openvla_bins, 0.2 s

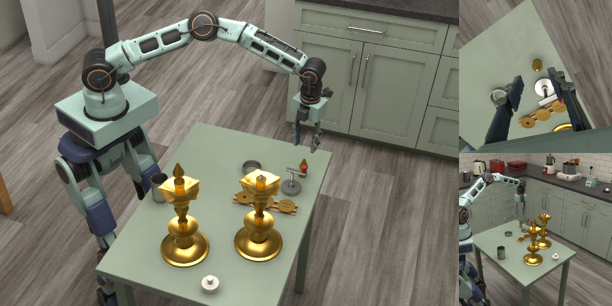R 251 -34 1858, 1 74 67, 81 39 -44, 52. Base. Camera 2132, -1 -76 -65

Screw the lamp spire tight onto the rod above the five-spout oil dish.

128 142 139 126 119 122 96 128 128 128
